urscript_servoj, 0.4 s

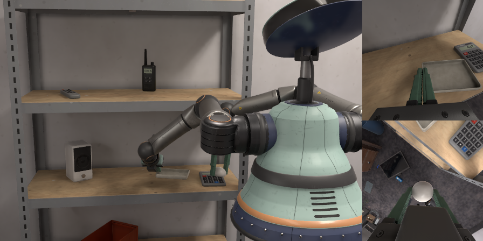R joints 106 -16 -115 62 -55 68 -144, 416 145 120, -6 11 -99, 53 -84 -13, 56. L joints 97 -8 131 85 140 66 -121, 620 359 71, 79 -23 -57, -28 -96 1, 2. Torso joints 373. Camera -1045 480 619, 97 -13 -20, -13 -99 1
servoj([1.8572, -0.2822, -2.0122, 1.0797, -0.9597, 1.1857, -2.5165]) # right
rq_move(77) # right
servoj([1.7017, -0.1336, 2.2916, 1.4790, 2.4365, 1.1537, -2.1163]) # left
rq_move(249) # left
set_torso([0.373])

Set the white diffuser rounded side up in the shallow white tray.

servoj([1.8332, -0.2514, -2.0152, 1.1292, -1.0201, 1.1812, -2.5695]) # right
rq_move(84) # right
servoj([1.6776, -0.1155, 2.2505, 1.4397, 2.2984, 1.3774, -2.2035]) # left
rq_move(255) # left
set_torso([0.374])
